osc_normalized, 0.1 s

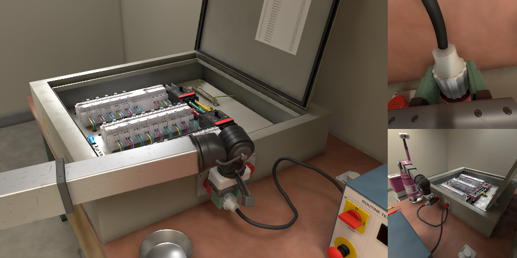R 939 -195 44, 0 14 -99, -100 1 0, 42. Camera 474 -790 694, 45 73 -51, 85 -52 0

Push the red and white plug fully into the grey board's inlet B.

[-0.002, 0.010, 0.001, 0.000, 0.000, 0.000, 0.33]
